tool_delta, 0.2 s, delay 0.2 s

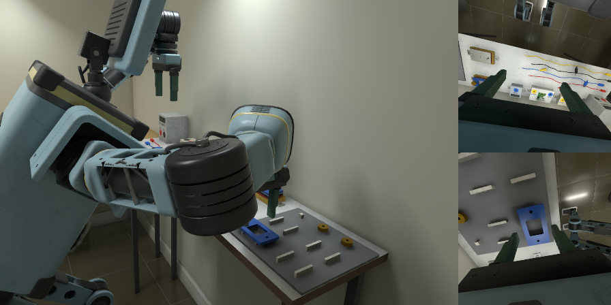R 85 342 640, 0 100 1, -84 1 -55, 66. L -190 119 980, 0 100 0, -54 0 84, 110. Base. Camera 402, 2 29 96, 100 -5 0

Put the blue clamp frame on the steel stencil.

R500500507499500500500 L500500500 B500500500
